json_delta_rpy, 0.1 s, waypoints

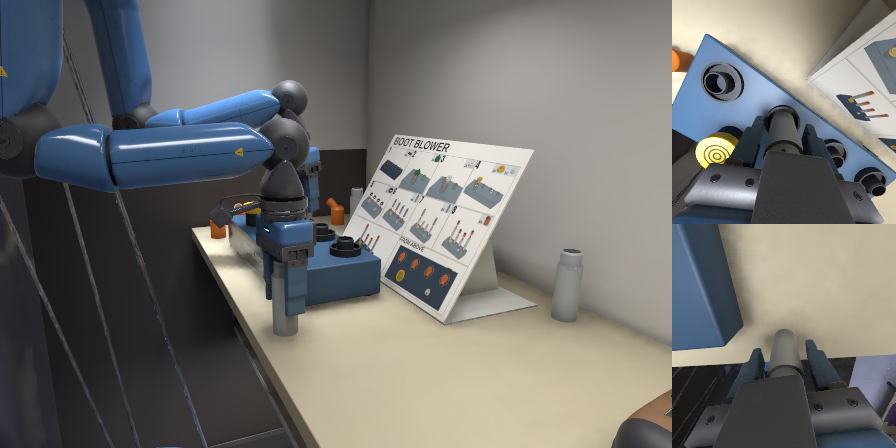R 341 -221 52, 0 0 -100, 27 -96 0, 60. L 437 137 120, 12 8 -99, 58 -81 0, 56. Base. Camera 238 -887 330, 25 94 -24, 97 -26 1

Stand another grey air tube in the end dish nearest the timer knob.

{"right": {"position": {"x": 0.6, "y": -0.2, "z": -4.0}, "rotation": {"roll": 0.0, "pitch": -0.1, "yaw": 0.0}, "grip": 0.34}, "left": {"position": {"x": 0.0, "y": 0.0, "z": -0.2}}, "base": {"forward": -0.2, "left": -0.3, "turn_left": 0.0}}
